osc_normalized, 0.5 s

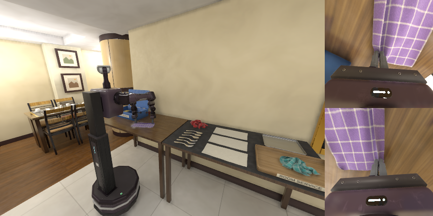R 572 -134 15, -3 5 -100, 89 46 0, 2. L 464 77 15, 3 -5 -100, -89 -46 0, 4. Base. Camera -658 -1126 656, 80 54 -26, 55 -83 -3

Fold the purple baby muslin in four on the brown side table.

[-0.004, -0.006, 0.154, 0.000, 0.000, 0.000, 1.00, -0.009, -0.003, 0.153, 0.000, 0.000, 0.000, 0.89, 0.000, 0.000, 0.000]
